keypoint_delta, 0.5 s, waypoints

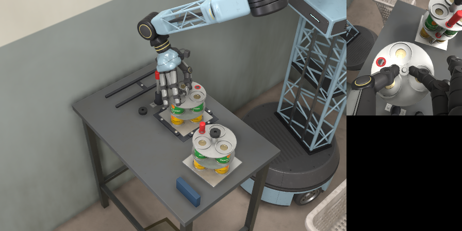R 43 1160 1261, 45 83 -32, -53 -4 -85, 16, tips 0 -21 175, 30 99 175, 0 18 178, -30 101 175. Base. Camera 1324, 0 72 69, 100 0 0

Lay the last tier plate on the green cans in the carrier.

R499476503507499508492499488t500491500i500510494m500509500r500510493 B500500500
